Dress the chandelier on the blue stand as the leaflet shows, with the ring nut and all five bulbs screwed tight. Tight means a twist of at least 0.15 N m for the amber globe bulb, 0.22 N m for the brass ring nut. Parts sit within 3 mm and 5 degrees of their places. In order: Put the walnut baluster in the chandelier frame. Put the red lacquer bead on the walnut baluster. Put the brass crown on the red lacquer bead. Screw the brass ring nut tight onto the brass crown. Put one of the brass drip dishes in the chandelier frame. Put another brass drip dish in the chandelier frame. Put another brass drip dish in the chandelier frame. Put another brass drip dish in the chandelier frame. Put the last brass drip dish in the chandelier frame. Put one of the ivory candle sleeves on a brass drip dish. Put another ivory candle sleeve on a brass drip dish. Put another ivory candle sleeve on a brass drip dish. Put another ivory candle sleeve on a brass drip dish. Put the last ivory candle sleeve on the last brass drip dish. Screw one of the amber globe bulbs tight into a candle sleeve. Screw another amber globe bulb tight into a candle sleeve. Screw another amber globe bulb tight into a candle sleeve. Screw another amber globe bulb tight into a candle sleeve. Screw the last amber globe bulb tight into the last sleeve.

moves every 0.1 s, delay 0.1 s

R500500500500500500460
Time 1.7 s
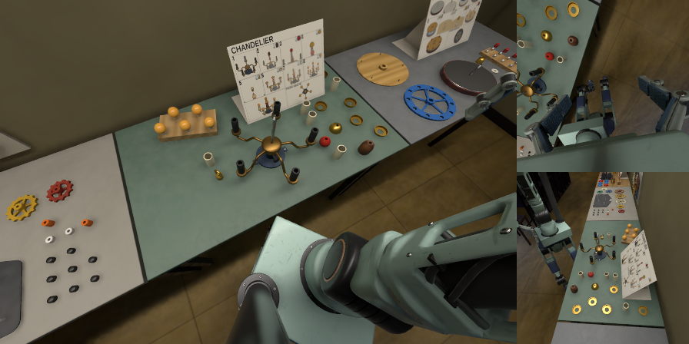C564 R620574310501600500592499461138e552497255

R499505504500500500460
R498512511500500500460
R496522520500501500460
R494531529500502500460
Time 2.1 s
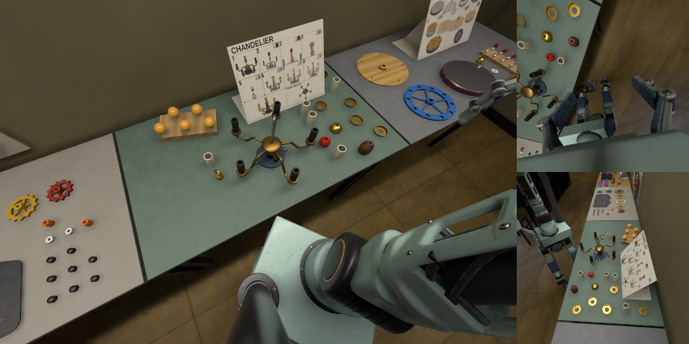C564 R620577313501600500592499460114e552497257

R492538535500502500465
R492541537
R492541537500501500500
R492541538501502500500
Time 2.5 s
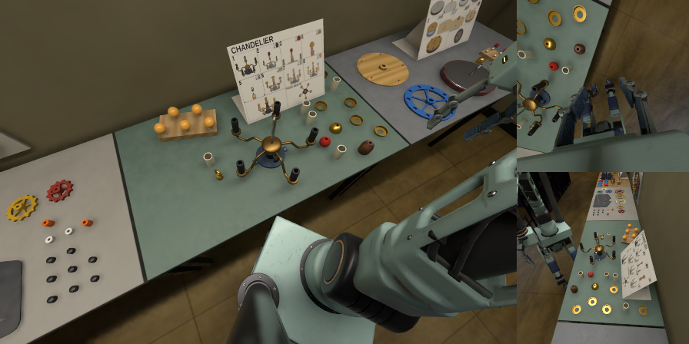C564 R617591326500600499591499458072e556499267

R492542539
R492541537501502500500
R492542536
R493544536501502499500
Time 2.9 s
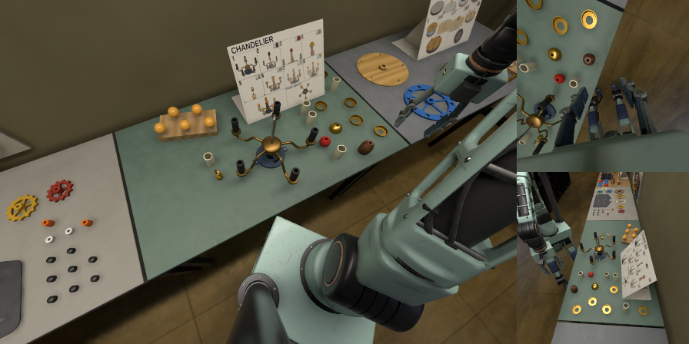C564 R612612345500600499590500456072e560505282

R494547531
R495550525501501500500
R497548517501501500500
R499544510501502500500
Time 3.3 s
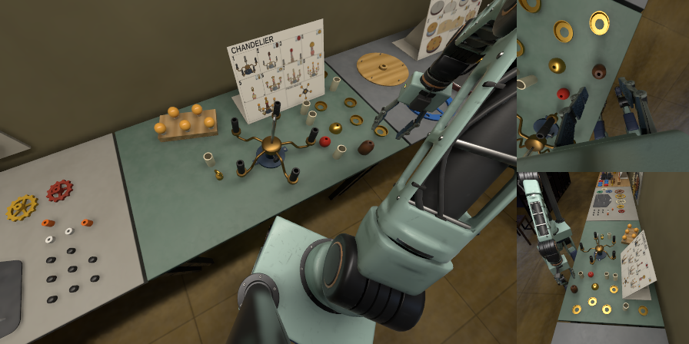C564 R609633357500600499589500454072e564515297

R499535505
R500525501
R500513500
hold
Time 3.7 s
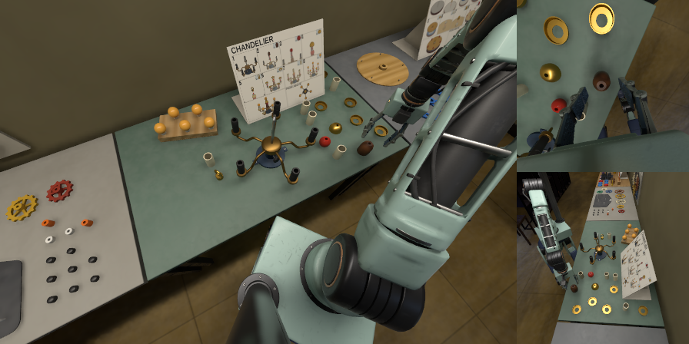C564 R609647359499600499588500453072e567522304

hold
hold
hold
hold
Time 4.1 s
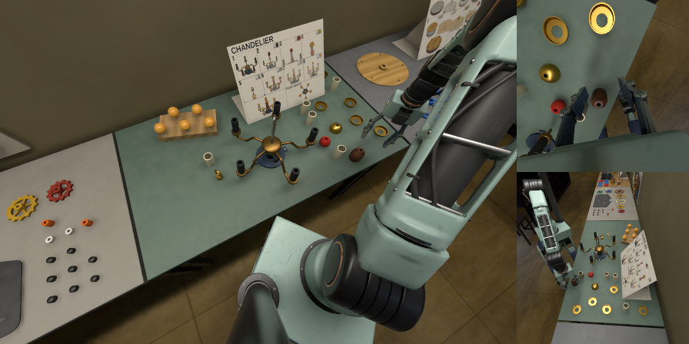C564 R609647359500600500588500453072e567523305

hold
R498500499500503500500
R496500497500506500500
R493500495500510499500
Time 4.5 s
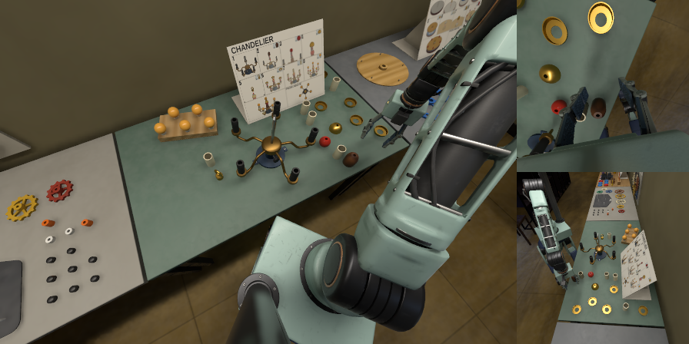C564 R608647359500600500587500450072e567523305

R490500494500513499500
R488499493500515500500
R488500492500516500500
R488500491500516500500
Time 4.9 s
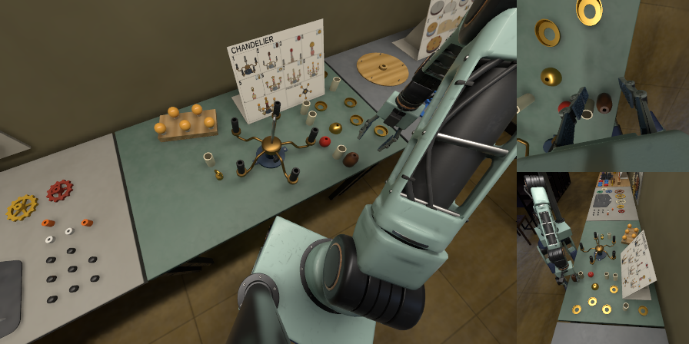C564 R604647356500600500575500434072e563520304

R487500492500516500500
R490500493500514500500
R492500494499512500500
R494500496499508500500
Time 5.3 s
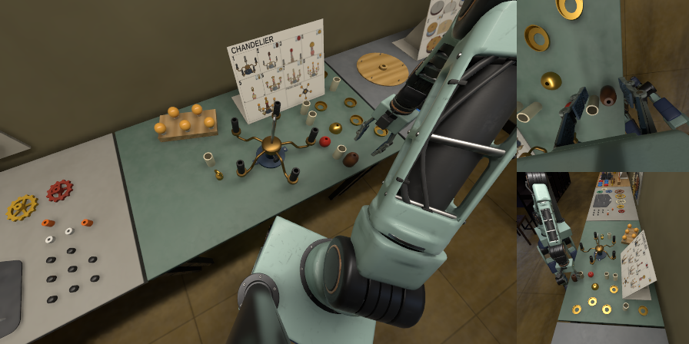C564 R599647352500600501558500419072e558518302

R495500498500505500500
R498500498500503500500
R499500499
hold
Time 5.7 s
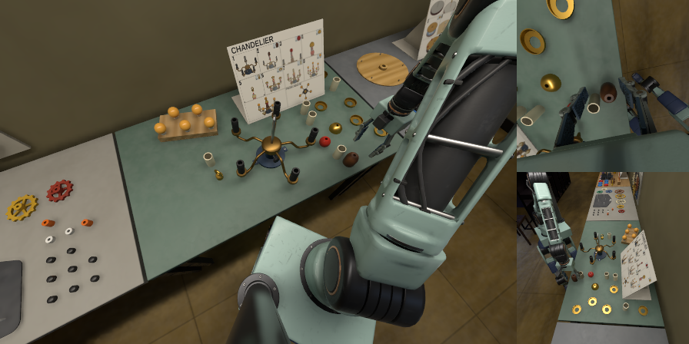C564 R598647351501600500552500414072e557517302

hold
hold
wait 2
R500497500500503500500
R500494500500507500500
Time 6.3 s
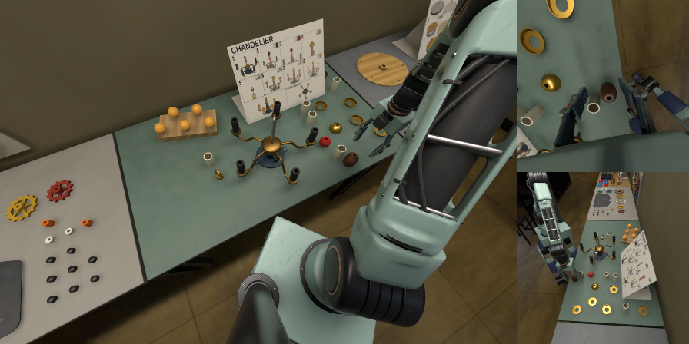C564 R597647351501600500551500414072e556517302

R500491500500512500500
R500489499500515500500
R498487499500517500500e489496497
R497487497500518500500e488496497
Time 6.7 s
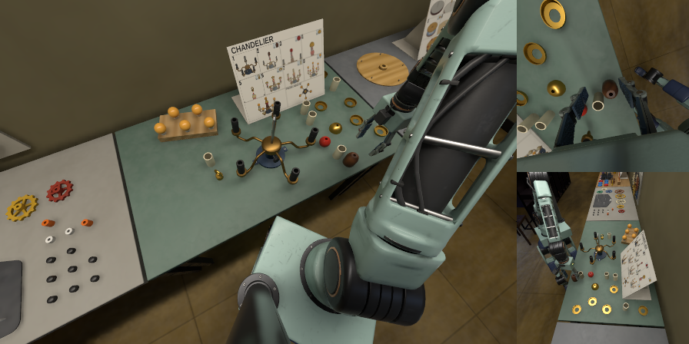C564 R597643351500600500534500406072e554516301

R495492496500516500500
R493498494500514500500
R492504494500516500500
R492508494499518501500
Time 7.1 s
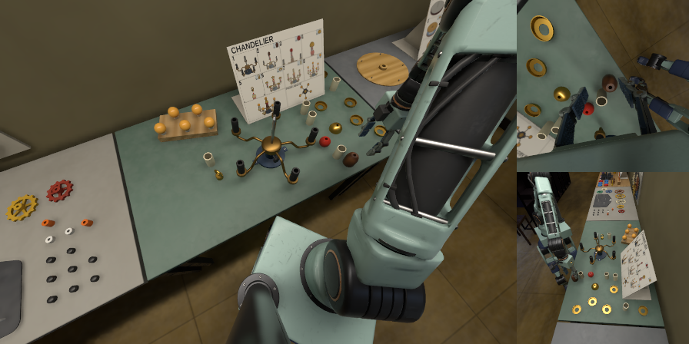C564 R595640349500600500513500401072e550514299

R492510494499518501500
R492511494500518500500
R493510494500517499500
R495509495500514500500
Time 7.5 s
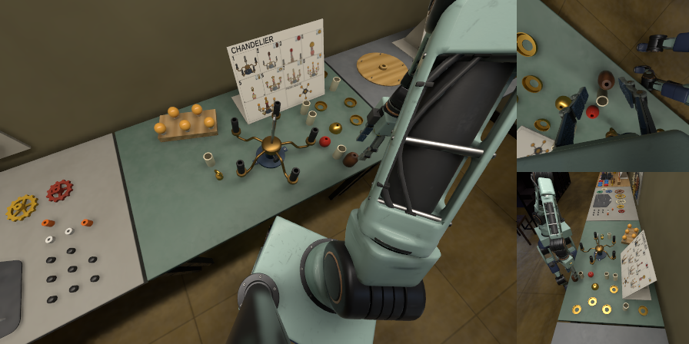C564 R591645346500600500483500402072e547515300

R497506497500510500500
R498504498500507500500
R498502499
hold
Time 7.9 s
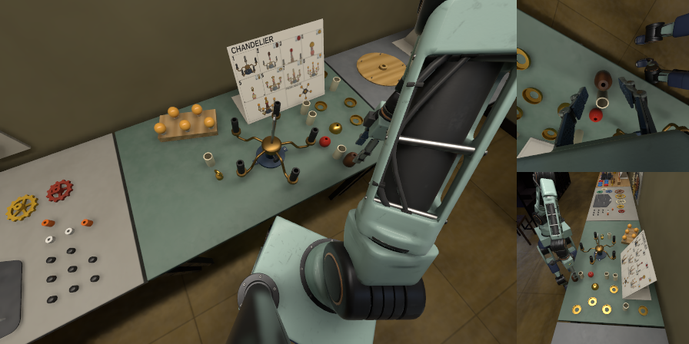C564 R590647345500600500469500405072e546515301

R500500500500500500500
hold
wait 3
R500508500
R500517500
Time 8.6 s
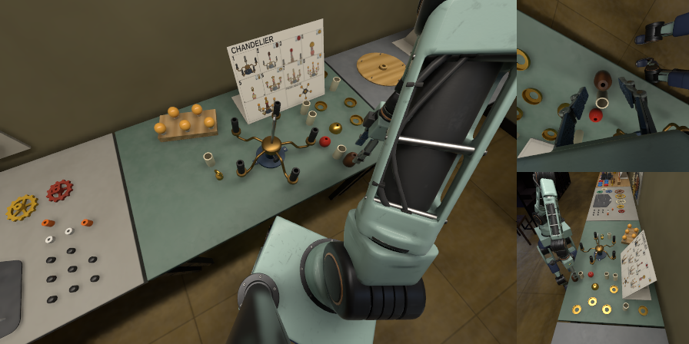C564 R590647345500600500469500405072e545515301

R500527500
R500530500
R500526500
R500516500
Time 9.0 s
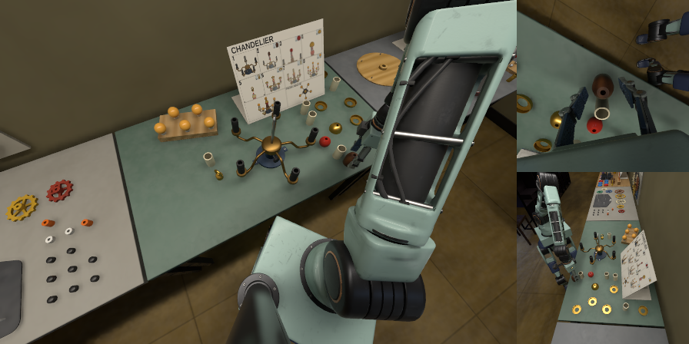C564 R590659345500600500469500405072e548521307

R500507500
hold
hold
R500500500500500500470
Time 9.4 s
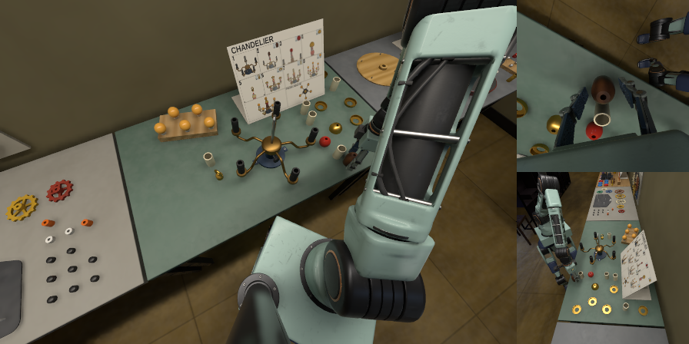C564 R590662345500600500469500405072e549523309

hold
hold
hold
hold
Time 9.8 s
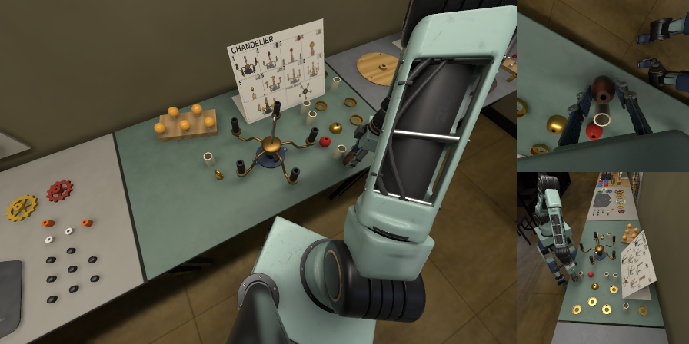C564 R590662345500600500469500405047e549523309

hold
hold
R500500500500500500494
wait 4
R500491500500497500500
R500481500500494500500
R500468500500490500500
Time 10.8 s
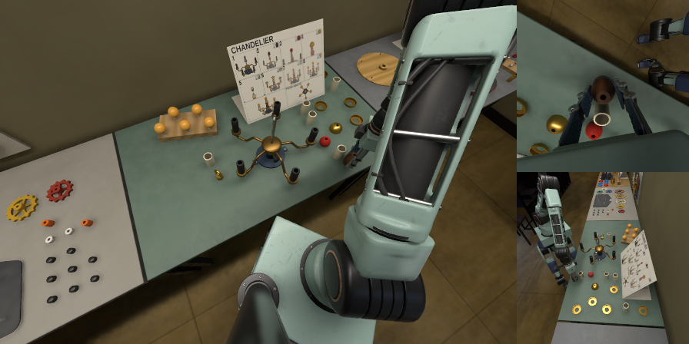C564 R590661345500600500470500405047e549522308

R500459500500487500500
R500452500500485501500
R501449500500484501500
R505449499499484500500
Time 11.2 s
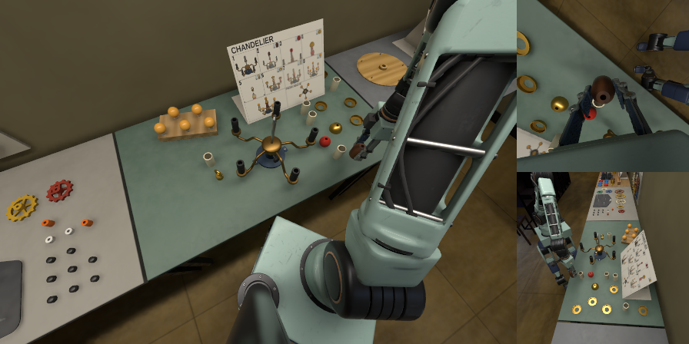C564 R590644345500600501488501401047e547513298

R508451497499484500500
R514452494499483500500
R520455492500484500500
R522462492500486501500
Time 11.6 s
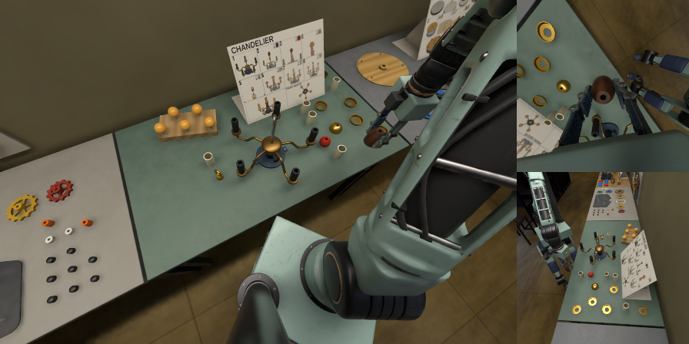C564 R594622343500600500513500401047e547505285

R521471492499488501500
R516482494499492500500
R511488495500495499500
R506495497500497499500
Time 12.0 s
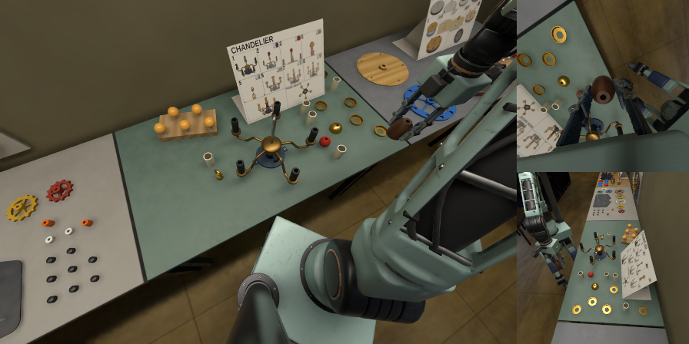C564 R602609340499600500531500405047e550503280

R502498499500499500500
hold
hold
hold
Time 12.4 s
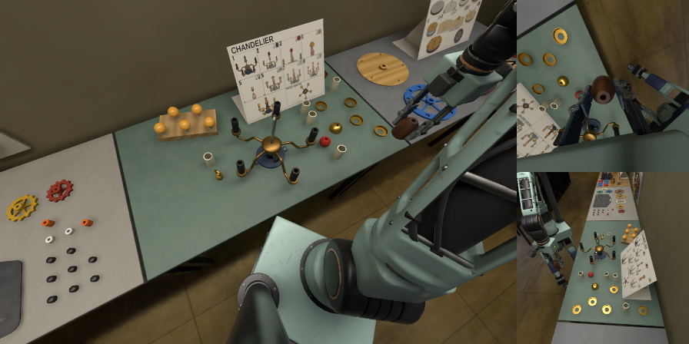C564 R604607339500600500533500406047e550503279

B499500505
B498499515
B496497526
B495496536
R500500500 B493496545
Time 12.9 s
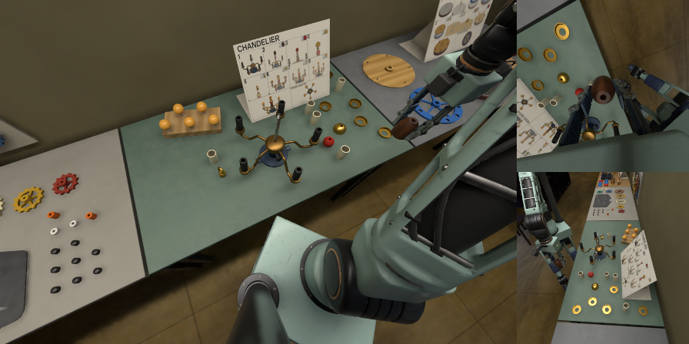C564 R604607339500600500533500406047e550503279

B492496553
B491495561
B491493568
B490493572
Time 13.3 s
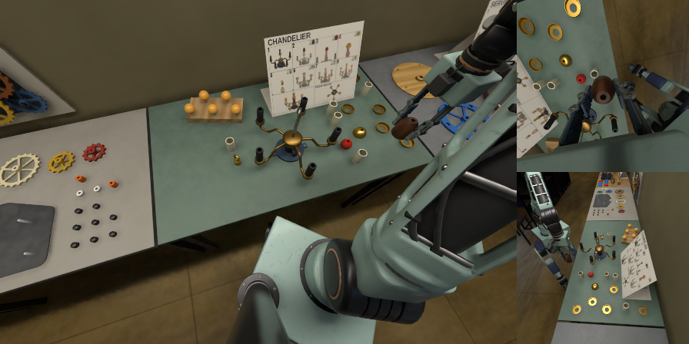C564 R604607340500600500533500406047e550503279

B489493576
B489493578
B489492579
B489492578
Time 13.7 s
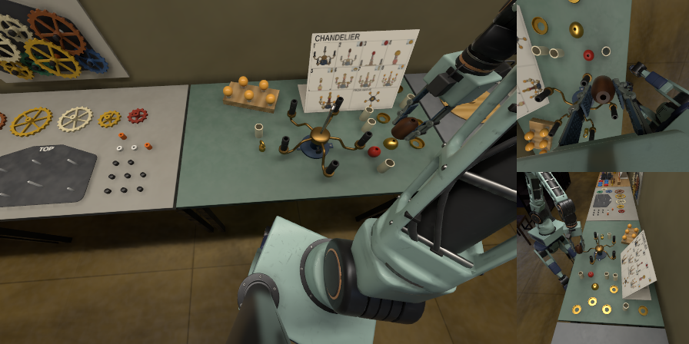C564 R604607340500600500533500406047e551503279

B489493577
B489493574
B490494569
B491494563
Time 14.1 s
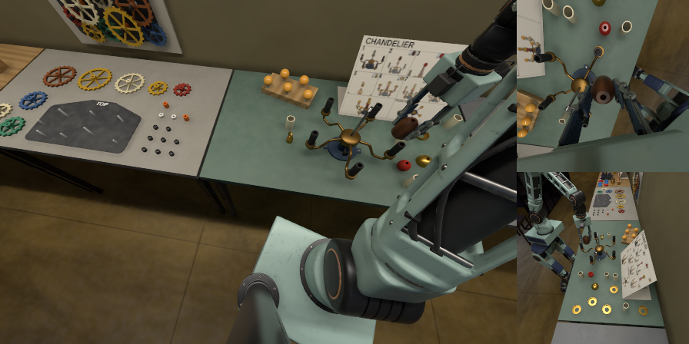C564 R604607340500600500533500406047e551503279

B492495555
B493496547
B495497537
B496497527
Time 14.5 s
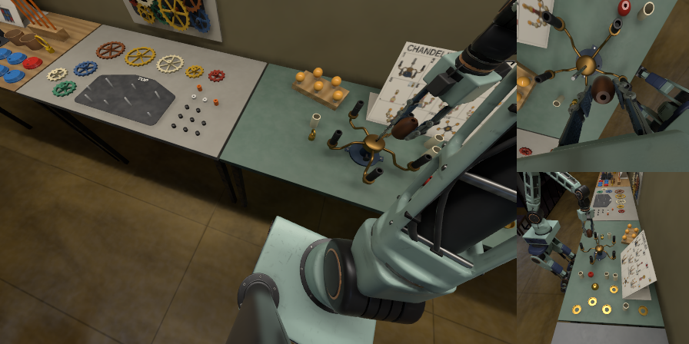C564 R604607340500600500533500406047e550503279

B497498517
B499500507
hold
hold
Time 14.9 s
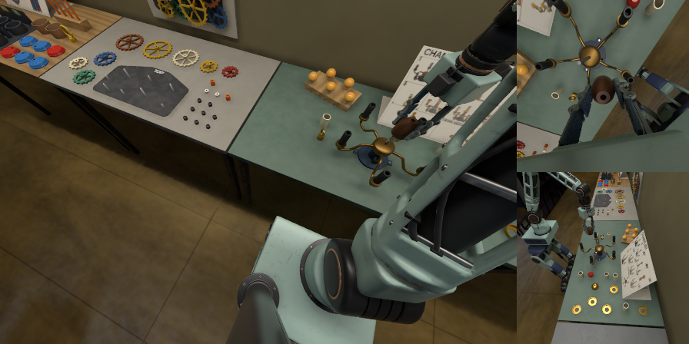C564 R604607340500600500533500406047e550503279

hold
hold
hold
R500494500500497500500
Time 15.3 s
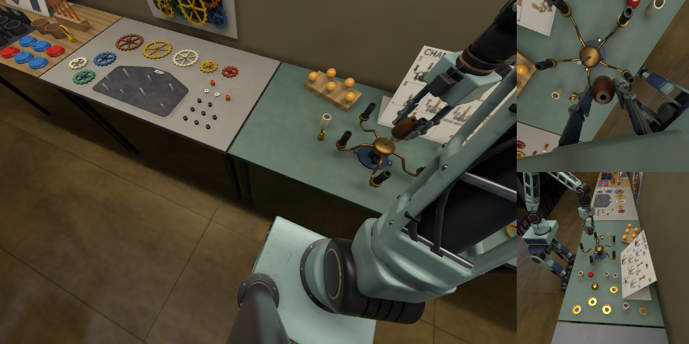C564 R604607340500600500533500406047e550503279

R501488500500493500500
R503481502500488500500
R506477506500484500500
R512478511500482500500
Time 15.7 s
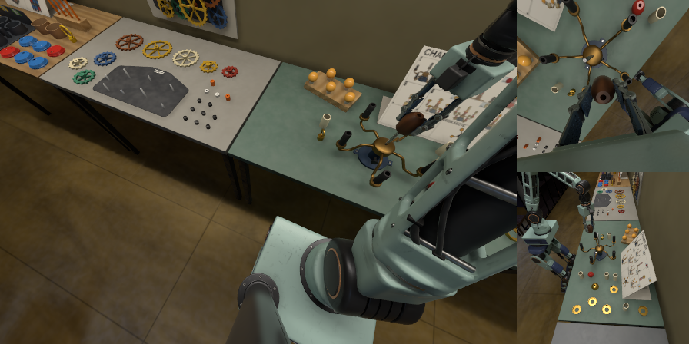C564 R605601340500600500545500411047e551502277

R517484516500481500500
R521492519500481500500
R522497520500482500500
R521500519501484500500
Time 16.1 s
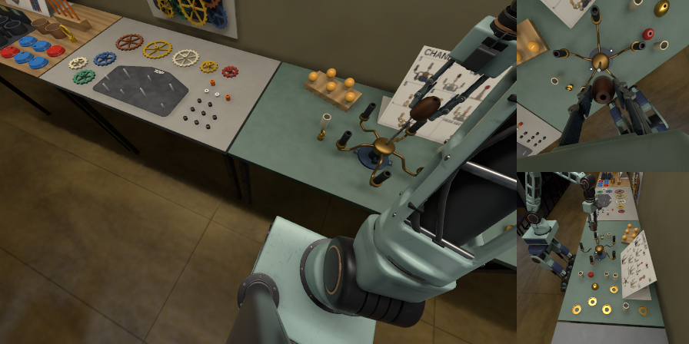C564 R612595348500600499569500427047e554505283

R518500516501486500500
R512500511501490500500
R508500507501493499500
R504500503
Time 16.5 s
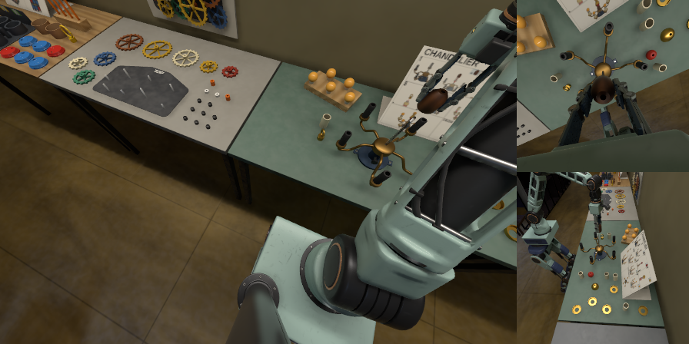C564 R619595354499600500581501441047e560510290

R501500501
R500500501500500500500
hold
hold
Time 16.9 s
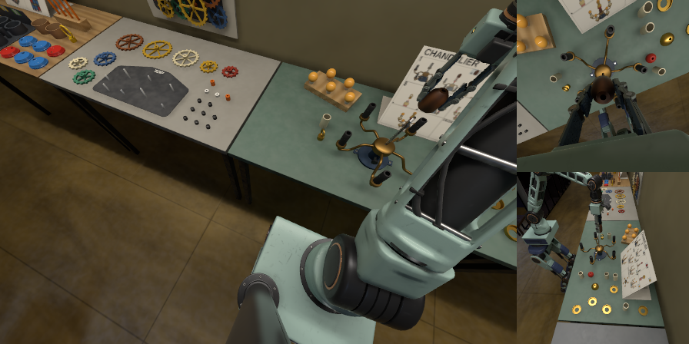C564 R619595355500600500582500443047e561510291

hold
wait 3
R496506496
R492513493
R492515493
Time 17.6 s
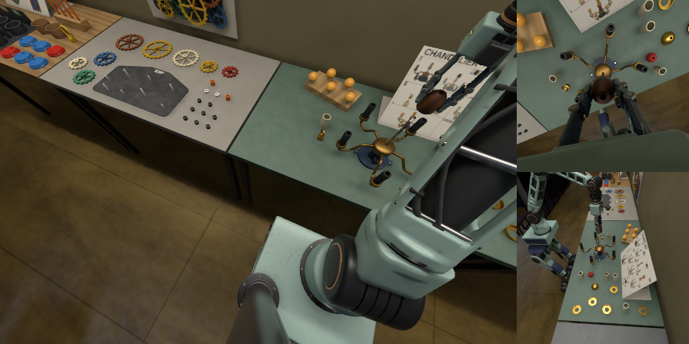C564 R619596354500600500582500443047e560510290

R495513496
R497513498
R499513499
R500516500
